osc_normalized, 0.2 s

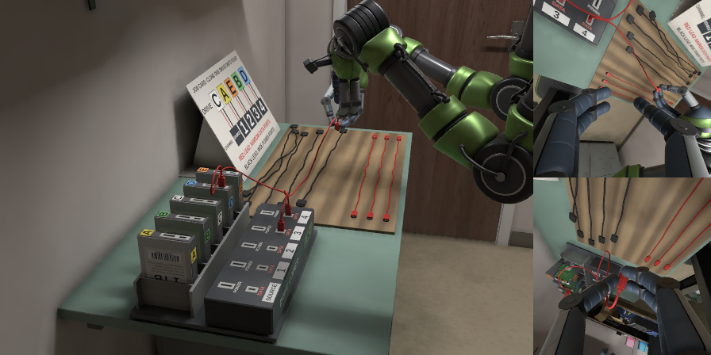R 508 -251 203, 16 50 -85, -89 -31 -35, 5, tips 0 -13 145, 12 8 146, -12 11 146. L 475 -74 306, 8 -33 -94, 43 -84 33, 32, tips 0 25 146, 12 -24 147, -12 -24 147. Base. Camera 309 1094 690, 25 -87 -43, -96 -27 -2

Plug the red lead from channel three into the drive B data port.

[-0.032, 0.087, 0.089, 0.162, -0.064, 0.024, 1.00, 0.000, 0.000, 0.000, 0.000, 0.000, 0.000, 0.000, 0.000, 0.000, -0.010, -0.264, -0.008, 0.020, -0.073, -0.014, 0.49, 0.000, 0.000, 0.000, 0.000, 0.000, 0.000, 0.000, 0.000, 0.000, 0.000, 0.000, 0.000]
